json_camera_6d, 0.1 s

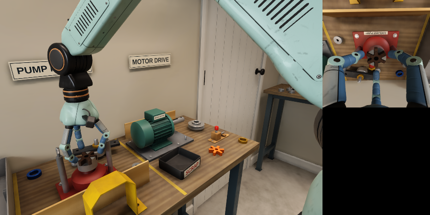R -214 121 523, 1 95 31, -99 6 -14, 63, tips 0 -40 146, 34 20 147, -34 20 146. Base. Camera 390, -2 -95 -31
{"arm": {"position": [-0.214, 0.121, 0.523], "rotation": [0.148, 0.306, -0.940, -0.989, 0.056, -0.138], "gripper": 0.063, "thumb": [0.000, -0.040, 0.146], "index": [0.034, 0.020, 0.147], "middle": [-0.034, 0.020, 0.146]}, "base": [0.000, 0.000, 0.000]}

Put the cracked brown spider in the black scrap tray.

{"arm": {"position": [-0.214, 0.125, 0.524], "rotation": [0.165, 0.305, -0.938, -0.986, 0.061, -0.154], "gripper": 0.063, "thumb": [0.000, -0.040, 0.146], "index": [0.034, 0.020, 0.147], "middle": [-0.034, 0.020, 0.146]}, "base": [0.000, 0.000, 0.000]}
